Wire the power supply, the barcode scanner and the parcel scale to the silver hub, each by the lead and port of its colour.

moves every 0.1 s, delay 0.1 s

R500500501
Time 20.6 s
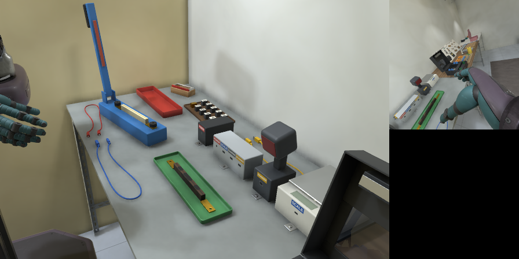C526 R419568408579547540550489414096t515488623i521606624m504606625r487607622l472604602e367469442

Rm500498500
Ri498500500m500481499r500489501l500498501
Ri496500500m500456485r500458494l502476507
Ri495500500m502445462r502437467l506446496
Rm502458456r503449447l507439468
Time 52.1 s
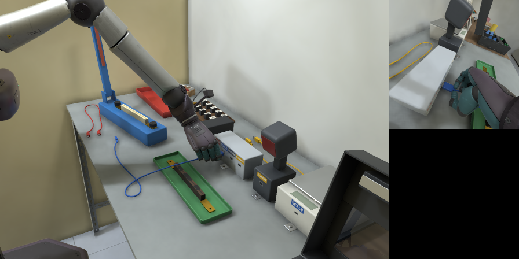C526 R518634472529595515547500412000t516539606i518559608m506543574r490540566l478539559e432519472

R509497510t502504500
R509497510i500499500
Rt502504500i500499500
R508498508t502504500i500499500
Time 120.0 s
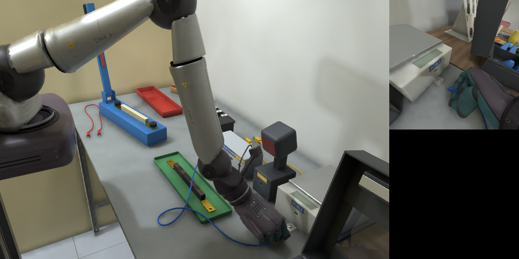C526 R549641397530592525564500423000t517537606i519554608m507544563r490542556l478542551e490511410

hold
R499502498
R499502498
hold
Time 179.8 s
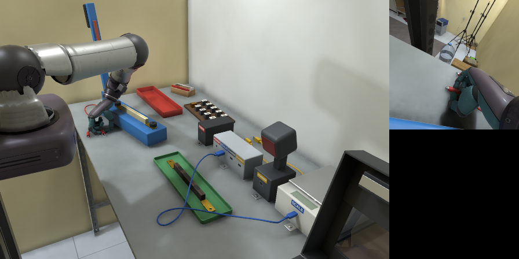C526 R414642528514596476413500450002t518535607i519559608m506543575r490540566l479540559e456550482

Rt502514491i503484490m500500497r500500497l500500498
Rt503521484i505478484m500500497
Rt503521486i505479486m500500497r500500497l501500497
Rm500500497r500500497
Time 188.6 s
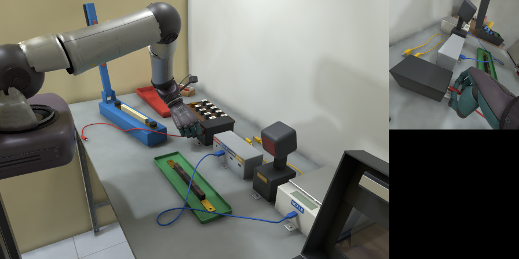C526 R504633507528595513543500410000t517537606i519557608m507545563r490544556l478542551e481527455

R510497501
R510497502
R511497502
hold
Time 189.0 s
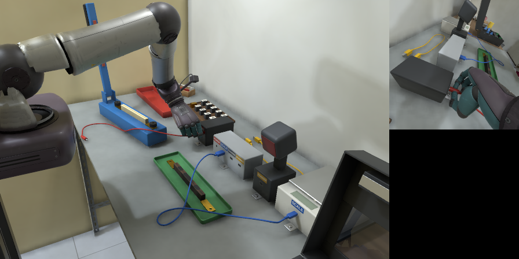C526 R505633507528595513543500410000t516537605i518557608m507545563r490544556l478542551e481527455

hold
R505499500
R503499499
R500500498
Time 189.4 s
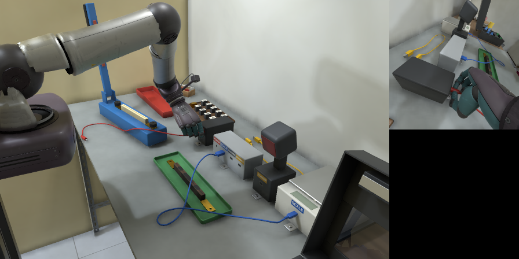C526 R506633507528595513543500410000t516537606i518557608m507545563r490544556l478542551e481527455

R499500498
R499500498
hold
R502499499
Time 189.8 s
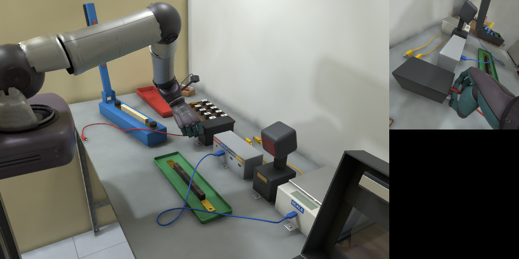C526 R506633507528595513543500410000t517537606i519557608m507545563r490544556l478542551e481527455

R504499500
hold
R503499499
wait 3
Rt502512493i503488493
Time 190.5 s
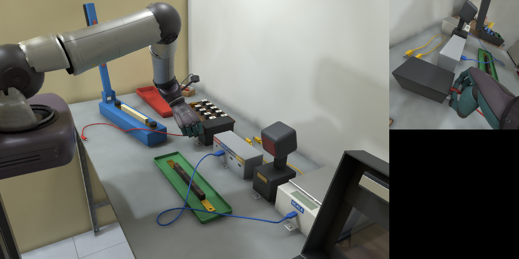C526 R506633507528595513543500410000t516536606i518557608m507545563r490544556l478542551e481527455

R502500499t500500499i500499500
Rt500498500i500502500
Rt500496501i499504500
Rt501494502i499506500m500499503r500499502l500499501
Rt501494502i499506500m500499506r500498505l501497503
R499499498t501498500i500503500r500499503l501497504
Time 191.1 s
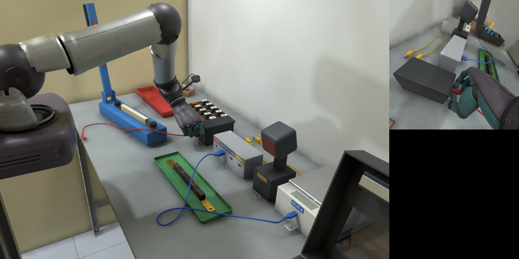C526 R506633507528595513543500410009t517530607i518563608m507544566r490542558l478541552e481527455

Rm500500506r500498506l501498505
Ri500499500m500500505r500500504
R498500498m500499505
R497499498t500501500r500500502l500500502
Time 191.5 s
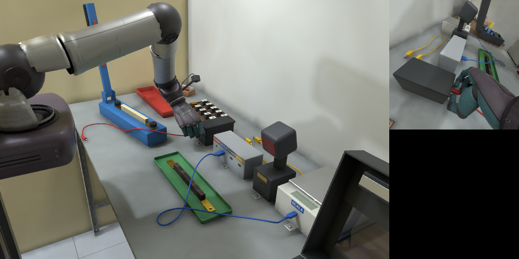C526 R506633507528595513543500410009t517530607i518563608m507544573r490542563l479539557e481527455

R497497497e499508504
R497491497l500500502e500504501
R496484496r500499501
R491475496500501500500r500499501
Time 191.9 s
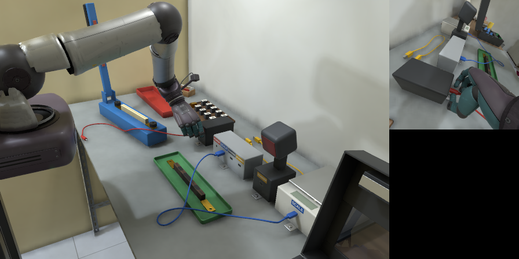C526 R505630507528595513543500410008t517531607i518563608m507543574r490541565l479539559e482526454

R483468496500503500500r500499501
R471465498500506500500
R459465500500511500500
R447469503500516500500
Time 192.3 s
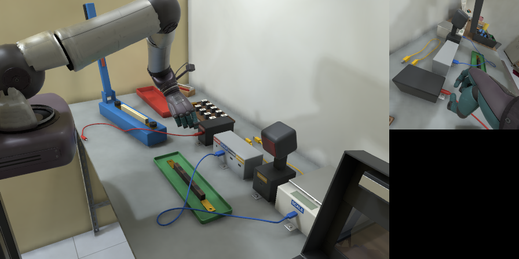C526 R498620506529595512538500407007t517531607i518563608m507543574r490540566l479539559e480518453

R438473506500520500500
R431476509500523500500
R428480509500524501500
R427484510500525501500
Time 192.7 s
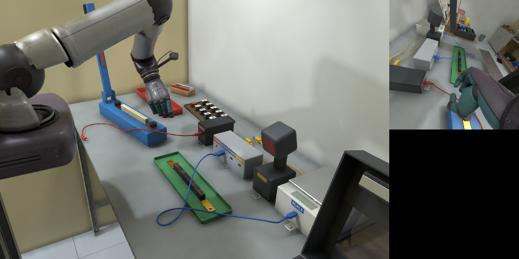C526 R476611509531595504514500401007t517531607i518563608m507543574r490540566l479539559e474516460

R427489510500525501500e471507536
R426493510500525500500e468508537
R425497510500525500500
R426501510500525500500
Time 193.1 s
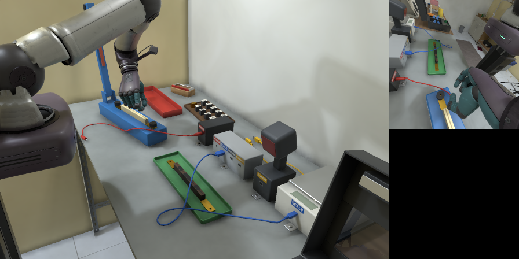C526 R449608512531595494482500402007t517531607i518563608m507543574r490540566l479539559e465516469

R429506509500524501500
R433511509501523501500
R438517508501521501500
R442522507501520500500e481536524
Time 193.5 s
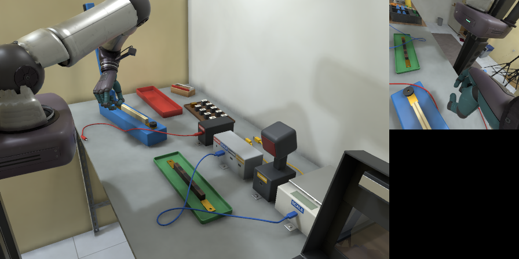C526 R429610515529595488460500408007t517531607i518563608m507543574r490540566l479539559e458521477

R446527507500519500500
R448530507500518501500
R449531506500517501500
R451530506501516501500
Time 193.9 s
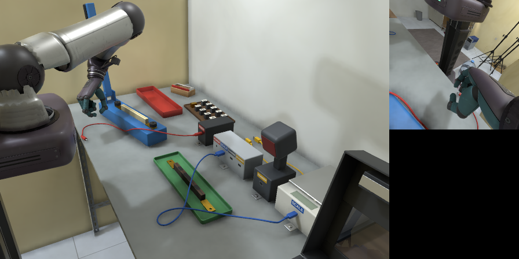C526 R409621518525595481440500420007t517531607i518563608m507543574r490540566l479539559e453531483

R456527505501515500500
R464522504501513500500
R473516502501509500500
R483510501501506500500
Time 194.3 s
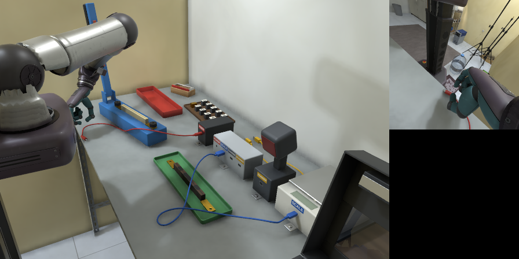C526 R399628520522595478430500429007t517531607i518563608m507543574r490540566l479539559e448538487

hold
hold
hold
hold
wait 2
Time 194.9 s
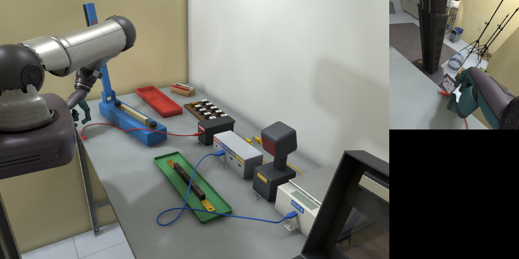C526 R396629520522595478428500431007t517531607i518563608m507543574r490540566l479539559e447539487

hold
R502506495499500499500
R504512492497500498500
R507520489495499496500
R508525488494499495500
R506526490
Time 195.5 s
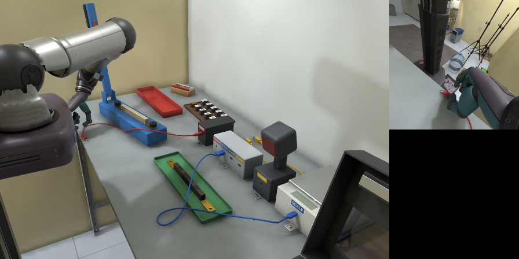C526 R398633518524594475428500430007t517531607i518563608m507543574r490540566l479539559e446542488

R503524493
R501518496
R500513498
R500508498
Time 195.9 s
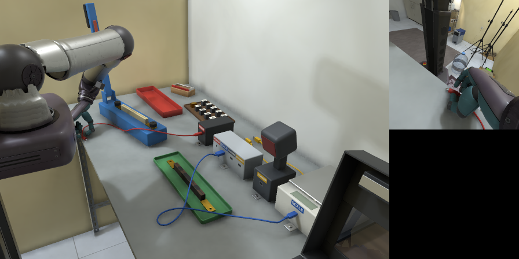C526 R400640516527592472429499430007t517531607i518563608m507543574r490540566l479539559e444547488

hold
hold
hold
Rt500504500i501495500
hold
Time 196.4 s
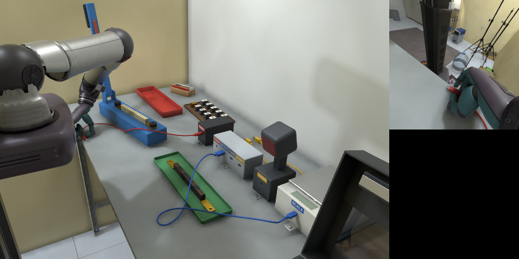C526 R400642516527592472429500430006t517532606i518562608m507543574r490540566l479539559e444547488

Rt500504500i501495500
Ri500495500
Rt500501499i500496498
Rt501511493i502488492m500500498r500501498l500500498
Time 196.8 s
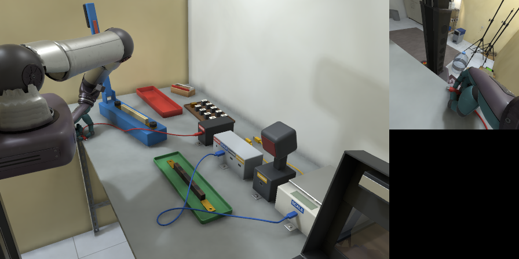C526 R400642516527592472429500430001t518534607i518558609m507543574r490540566l479539559e444547488

Rt503519487i505481486m500500497r500500497l501500497
Rt502515491i503486491m500500497
Rt501512494i502488494m500500497r500500497l501501497
Rt500510496i502490495m500500497r500500497
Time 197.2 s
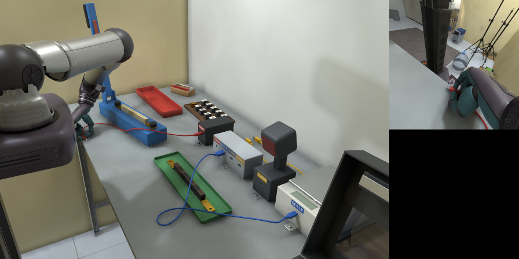C526 R400642516527592472429500430000t518536605i520557607m507543571r490540562l479539556e444547488

Ri501489494m500500497l500501498
R499500498t502510494m500500497r500500497l500500498
R499499498
R499498498m500500497r500501497l500501498
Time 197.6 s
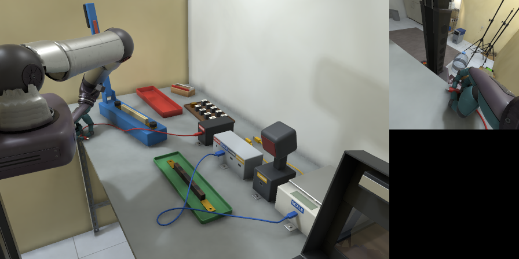C526 R400642516527592472429500430000t517535606i523556607m507543567r490540559l479540553e444547488

R499494498
R500488498
R500481498m500501498r500501499l500501499
R500475498
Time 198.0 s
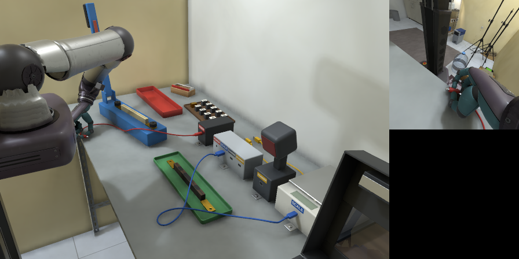C526 R400638516527592472429500430000t517535606i523556607m507544564r490541557l478541552e445545488

R499471498
R499471499t503511494m500501499r499501499
R499475498
R500482499
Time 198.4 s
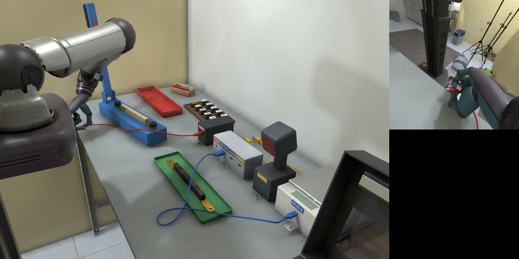C526 R400629516527592472429500430000t518535606i523556607m507545563r490542556l478542551e447539487

R500488498
hold
hold
hold
